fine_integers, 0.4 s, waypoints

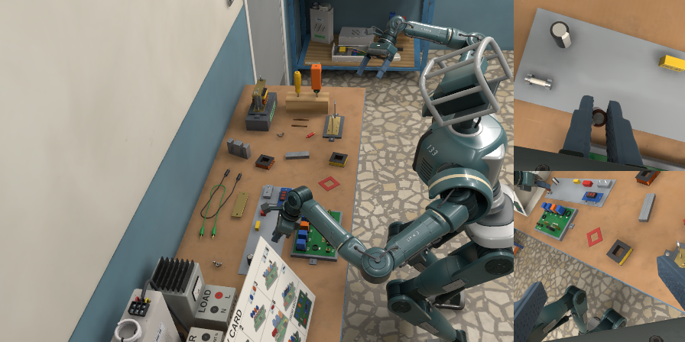R 331 -383 301, 42 67 -61, 62 -71 -34, 110. L 596 266 77, 43 2 -90, 5 -100 0, 14. Base. Camera 301 1310 1357, 22 -71 -67, -97 -20 -11
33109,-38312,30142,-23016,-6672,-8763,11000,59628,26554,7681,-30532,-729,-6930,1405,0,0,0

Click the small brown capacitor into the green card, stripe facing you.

33102,-38308,30143,-23017,-6672,-8764,11000,53020,25941,9202,-28808,-7200,-6344,0,19,-4,-6
